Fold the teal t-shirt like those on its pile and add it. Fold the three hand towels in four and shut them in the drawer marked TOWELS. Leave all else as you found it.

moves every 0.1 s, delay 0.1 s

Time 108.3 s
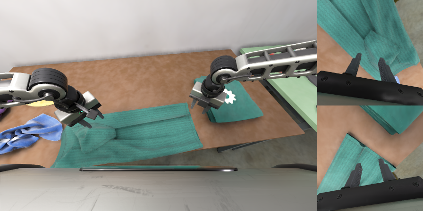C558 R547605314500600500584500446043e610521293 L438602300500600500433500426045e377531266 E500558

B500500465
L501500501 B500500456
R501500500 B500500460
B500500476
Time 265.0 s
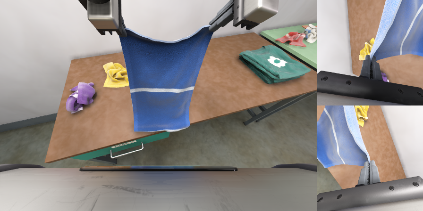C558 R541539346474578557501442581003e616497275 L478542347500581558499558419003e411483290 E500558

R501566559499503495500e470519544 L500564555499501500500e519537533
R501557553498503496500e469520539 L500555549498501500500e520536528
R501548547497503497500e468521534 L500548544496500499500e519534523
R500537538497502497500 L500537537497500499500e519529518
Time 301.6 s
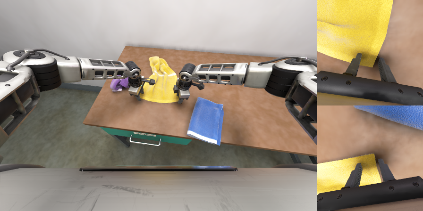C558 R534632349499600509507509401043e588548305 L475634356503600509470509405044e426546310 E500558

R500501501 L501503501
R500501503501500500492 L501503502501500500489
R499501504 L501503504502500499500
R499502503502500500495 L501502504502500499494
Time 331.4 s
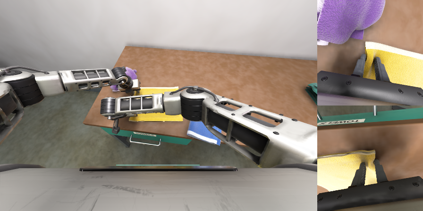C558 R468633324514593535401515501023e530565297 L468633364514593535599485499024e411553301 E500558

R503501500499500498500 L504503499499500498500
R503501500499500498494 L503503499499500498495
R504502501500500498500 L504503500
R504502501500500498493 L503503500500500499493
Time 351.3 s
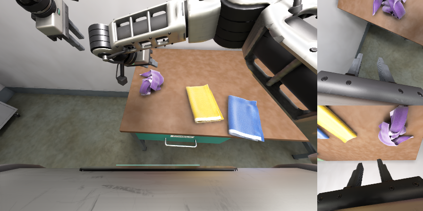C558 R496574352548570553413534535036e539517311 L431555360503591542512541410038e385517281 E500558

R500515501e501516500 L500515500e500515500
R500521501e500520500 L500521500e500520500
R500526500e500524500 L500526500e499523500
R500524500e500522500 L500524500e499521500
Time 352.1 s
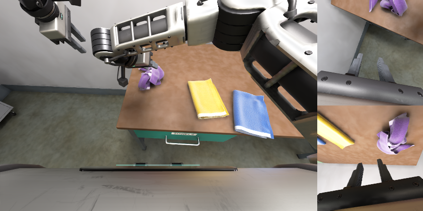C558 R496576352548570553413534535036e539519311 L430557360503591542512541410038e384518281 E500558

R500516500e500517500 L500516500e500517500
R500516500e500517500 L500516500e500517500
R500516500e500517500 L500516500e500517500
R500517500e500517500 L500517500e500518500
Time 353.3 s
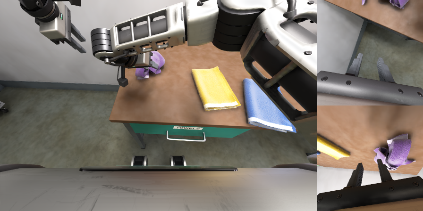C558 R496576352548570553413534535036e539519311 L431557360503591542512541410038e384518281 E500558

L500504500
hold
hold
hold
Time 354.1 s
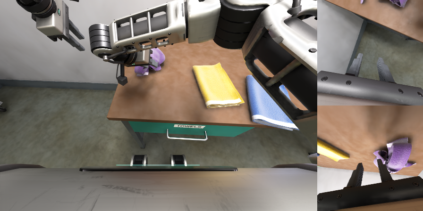C558 R496574352548570553413534535036e539518311 L431555360503591542512541410038e385517281 E500558

R497515508
R498515509
R499513511
R501510514499500500500
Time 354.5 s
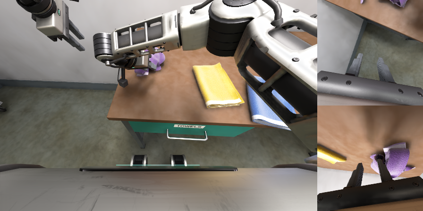C558 R495580355548570552413534535036e536522311 L431555360503591542512541410038e385517281 E500558

R503507515
R504504514
R504502513
R504501511
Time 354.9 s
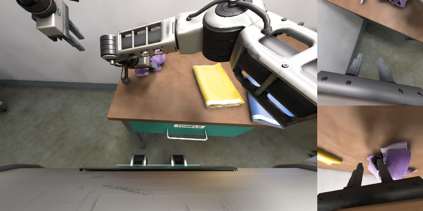C558 R496583361549570552413534535036e535524311 L431555360503591542512541410038e385517281 E500558

R503501508
hold
hold
R500500500
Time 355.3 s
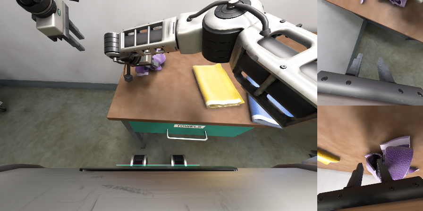C558 R497584364549570552413534535036e535525311 L431555360503591542512541410038e385517281 E500558

hold
hold
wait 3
R502501501501500500500
R503502503501500501497
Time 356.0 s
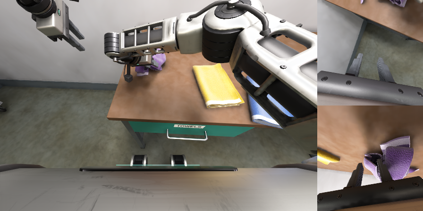C558 R497584364548570552413534535036e535525311 L431555360503591542512541410038e385517281 E500558

R504503504
R503503504500500500491
R501503503
R498502502500499500489
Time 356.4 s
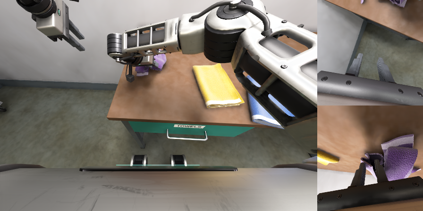C558 R499585366548570552413533535024e537525311 L431555360503591542512541410038e385517281 E500558

R497502501
R497501501500500500487
R497501501
hold
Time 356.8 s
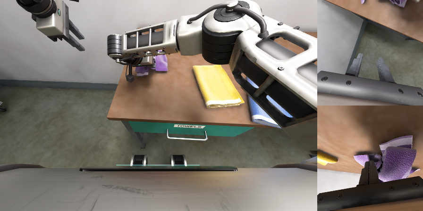C558 R498585366548570553412533535000e535526311 L431555360503591542512541410038e385517281 E500558

R499501500
hold
hold
hold
R504499500498499503510
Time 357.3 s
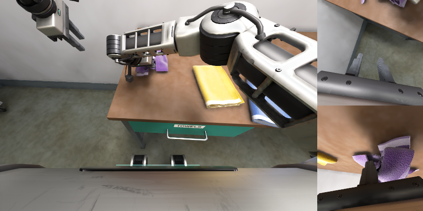C558 R497586367548570553412534535000e535527311 L431555360503591542512541410038e385517281 E500558

R508498499496497506516
R512497499493495509500
R512498499491493511527
R511498499491492512500
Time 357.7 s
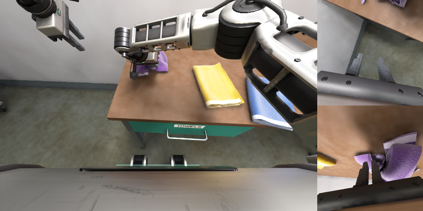C558 R501585366538578550408527528024e543524313 L431555360503591542512541410038e385517281 E500558

R509500498491493512510
R506500499491493512500
R504502500491493512504
R502503501493494509500
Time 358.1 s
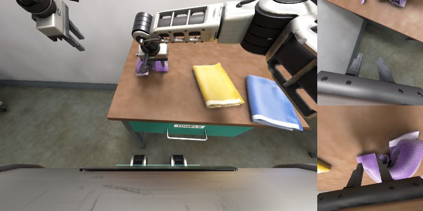C558 R504585366518589542402512515041e558523314 L431555360503591542512541410038e385517281 E500558

R500505502495496506500
R499508503
R499511504
R499511503
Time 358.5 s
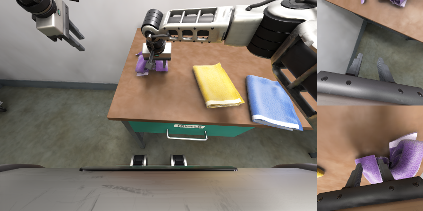C558 R504587367509593537401506509041e563525314 L431555360503591542512541410038e385517281 E500558

R499509503
hold
hold
R500500500
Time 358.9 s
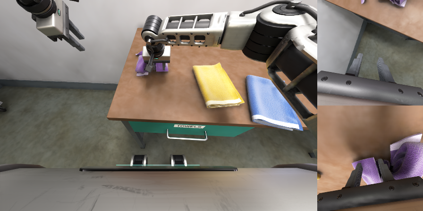C558 R504590368509592537401506509041e562527314 L431555360503591542512541410038e385517281 E500558

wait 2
R500501500
R500502500
R500503500
R500503500
hold
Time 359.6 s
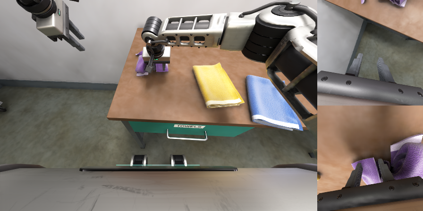C558 R504591368509592537401506509041e562528314 L431555360503591542512541410038e385517281 E500558

R500501500
R500501500
R500502500
hold
R500501500500500501495
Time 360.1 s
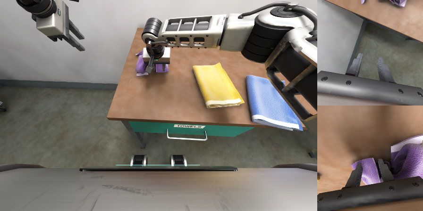C558 R504592368509592537401506509041e562528314 L431555360503591542512541410038e385517281 E500558

R501501500500500500500
R502501500500500499495
R502501500
R503501500500500499494
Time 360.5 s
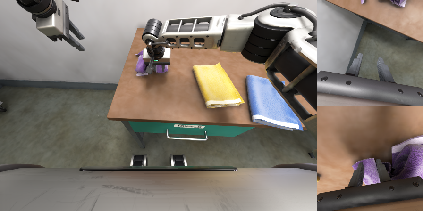C558 R504592368509593537401506509032e562528314 L431555360503591542512541410038e385517281 E500558

R503501500
R503501499500500499496
R503501499500500498500
R503501500500500498495
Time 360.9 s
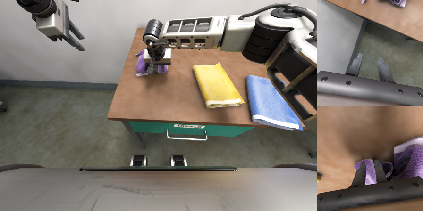C558 R506593367510592537401507509022e563528314 L431555360503591542512541410038e385517281 E500558

R502501500
R503501500500500499496
R503502500
R503502500499500499493
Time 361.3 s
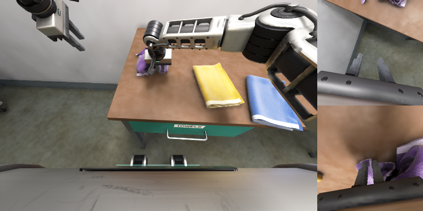C558 R507593367512592537401509509013e563528314 L431555360503591542512541410038e385517281 E500558

R503502499499500498493
R503502500
R502502500
L500500500
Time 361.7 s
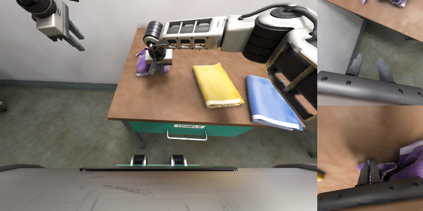C558 R508594367514592536401511509004e563528314 L431555360503591542512541410038e385517281 E500558

hold
hold
hold
L508502506501500500500
L518505512
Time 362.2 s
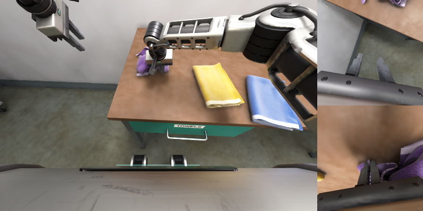C558 R508594367514592536401511509004e563528314 L431555360503591542512542410038e385517281 E500558

L527509518502500500500
L532511523503499500500
L535512526503499500500
L535513527503500500500
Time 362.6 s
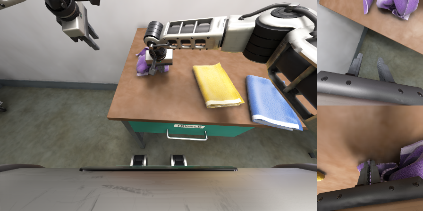C558 R508594367514592536401511509004e563528314 L443559368502589545513544411038e391518289 E500558

L533513527503500500500
L531514528503499500500
L530514529503499502500
L528514529502498503500
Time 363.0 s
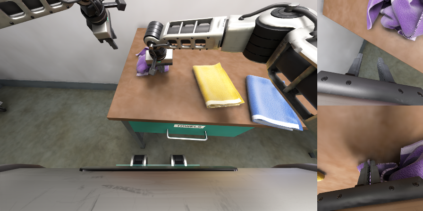C558 R508594367514592536401511509004e563528314 L457565380502587548514548413038e403519301 E500558

L527514530502498504500
L526515530502498504500
L524515528502499504500
L520513526502499503500
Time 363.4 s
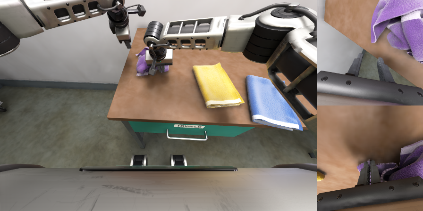C558 R508594367514592536401511509004e563528314 L468571392495586550513551415038e420522310 E500558

L514510521502499502500
L510507515502499502500
L505504508
hold
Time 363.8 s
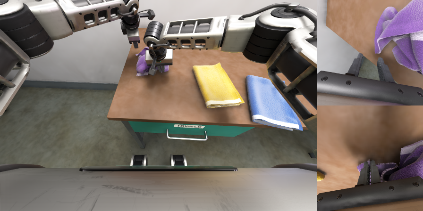C558 R508594367514592536401511509004e563528314 L474575400492585552513553416038e433525314 E500558

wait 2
L500500500
hold
R500499500
R500493499500499502500
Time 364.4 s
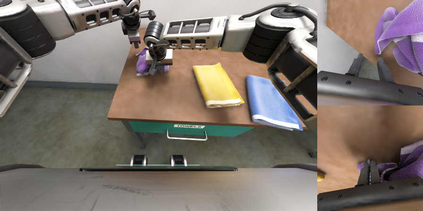C558 R508594367514592536401511509004e563528314 L474575400492585553513553416038e434525315 E500558

R500486498500497504500
R500481497500495505500
R500480494500492505500
R501481492499487504500
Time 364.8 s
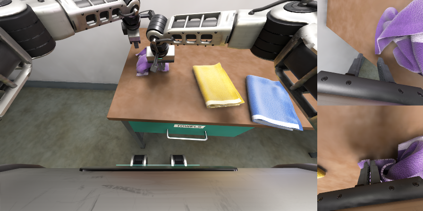C558 R508589366508593537400507505004e567526314 L474575400492585553513553416038e434525314 E500558

R501484489497484503500
R501486488497483503500
R501488487497482502500
R502491487496482500500
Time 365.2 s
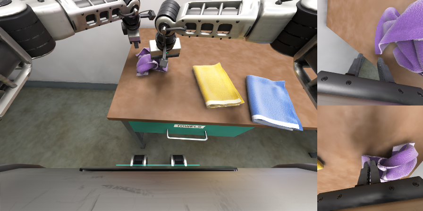C558 R508581362496594535401501484004e576523312 L474575400492585553513553416038e434525314 E500558

R501493488495484499500
R501495489495486498500
R500497491496488498500
R500498494497491499500
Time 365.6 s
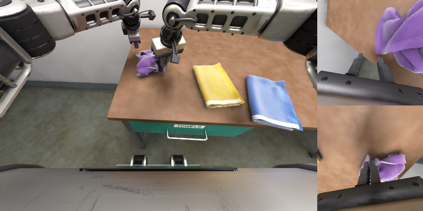C558 R509578357489596527408500461004e580522311 L474575400492585553513553416038e434525314 E500558

R501499496498495500500
R501500498499498500500
hold
hold
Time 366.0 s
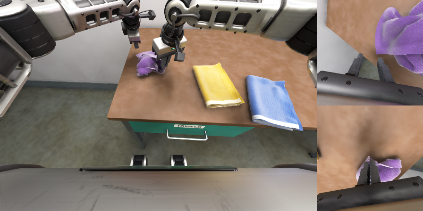C558 R509577355487597523412500452004e581522311 L474575400492585553513553416038e434525314 E500558

hold
L498499501500504502500
L496498501499508504500
L494497502499513505500
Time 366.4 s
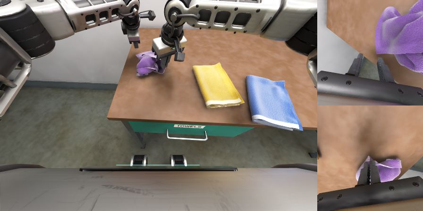C558 R509577355488597523412500452004e581522311 L474575400492585553508553416038e434525314 E500558

L494497502499516507500
L494497502499517508500
L494498502499516508503
L494498502499516507500
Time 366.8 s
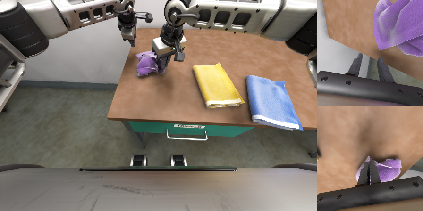C558 R509577355488597523412500452004e581522311 L471574401495585553484552416038e432524314 E500558

L495499502498517507500
L495499502498517508500
L496499502499517508500
L496499502499517508500
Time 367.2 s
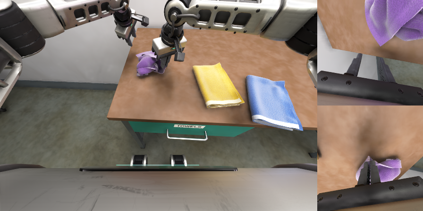C558 R509577355488597523412500452004e581522311 L469573402499586552458546422041e430524314 E500558

L497499502499517508500
L499500502499517508500
L500500501499516507500
L500501501499516507500
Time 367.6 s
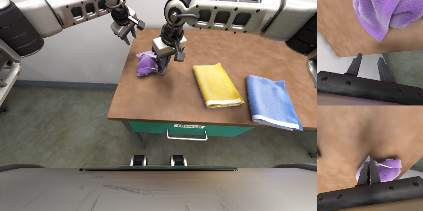C558 R509577355488597523412500452004e581522311 L468573403501586551435539435041e429523313 E500558

L500500502500517507500
L502501502500518507500
L503502502500517507500
L504503502500517507500
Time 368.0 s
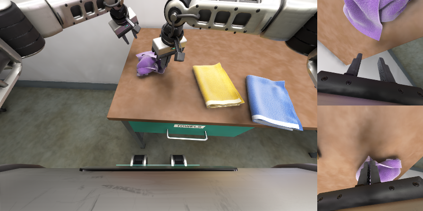C558 R509577355488597523412500452004e581522311 L468573403505587550417531454041e430524313 E500558

L504503501501517507500
L504504501501517507500
L505506502501517507500
L506507502500517507500
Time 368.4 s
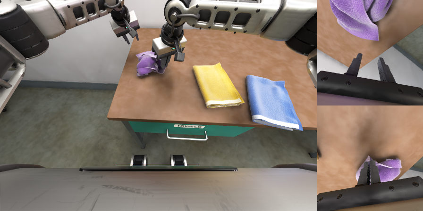C558 R509577355488597523412500452004e581522311 L470575404509587549405522477041e431525314 E500558

L505507501500517507500
L504508501501518507500
L503510501501518507500
L504511500500517507500
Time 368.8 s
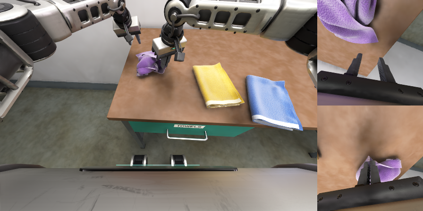C558 R509577355488597523412500452004e581522311 L472578405512588547401512502041e433527314 E500558

L503511500500516506500
L501516500501511504500
L500521500
L500521500
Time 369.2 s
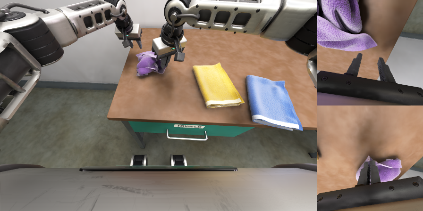C558 R509577355488597523412500452004e581522311 L473584405514588545402505521041e435530315 E500558

L500517500
L499510500
hold
hold
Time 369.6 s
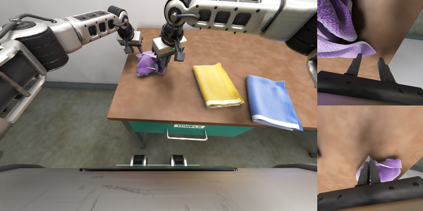C558 R509577355488597523412500452004e581522311 L473590405514588545402505521041e436533314 E500558

hold
L500502500
L500503500
L501504500
L501504500
L500504500
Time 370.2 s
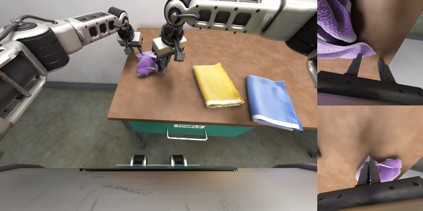C558 R509577355488597523412500452004e581522311 L473591405514588545402505521041e436534314 E500558

L499503500
L500503500
L500503500
L500503500
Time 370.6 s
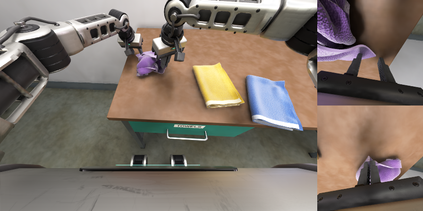C558 R509577355488597523412500452004e581522311 L473593405514588545402505521041e436535314 E500558

L500503500500500500496
L501504500
L502505500499500499495
L503505499
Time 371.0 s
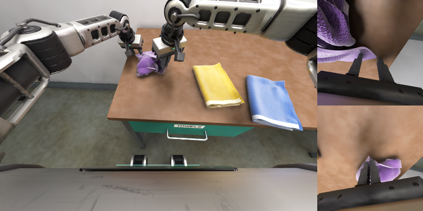C558 R509577355488597523412500452004e581522311 L473594405514588545402505521037e437535314 E500558

L503505499499500499495
L503505499499500499500
L503505499499500499495
L504505498499500499500
